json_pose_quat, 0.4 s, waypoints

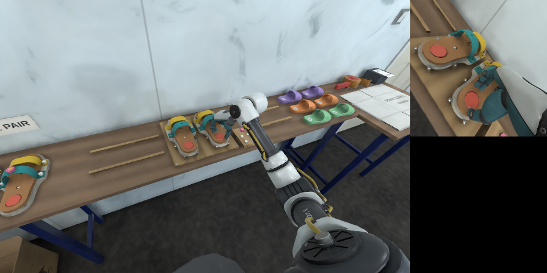R 546 -396 61, 1 0 -100, 95 32 1, 47, tips 15 15 125, 24 77 125, 7 78 125, -10 40 66, -22 40 59. Base. Head -30 40. Camera 112 -47 583, 60 -38 -71, -49 -87 5
{"arm": {"position": [0.546, -0.396, 0.061], "rotation": [0.004, 0.583, 0.813, 0.005], "gripper": 0.047, "thumb": [0.015, 0.015, 0.125], "index": [0.024, 0.077, 0.125], "middle": [0.007, 0.078, 0.125], "ring": [-0.010, 0.040, 0.066], "little": [-0.022, 0.040, 0.059]}, "base": [0.000, 0.000, 0.000], "head": [-0.518, 0.698]}

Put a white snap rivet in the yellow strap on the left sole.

{"arm": {"position": [0.546, -0.396, 0.073], "rotation": [0.003, 0.583, 0.812, 0.005], "gripper": 0.048, "index": [0.024, 0.078, 0.125], "little": [-0.021, 0.039, 0.059]}, "head": [-0.515, 0.699]}
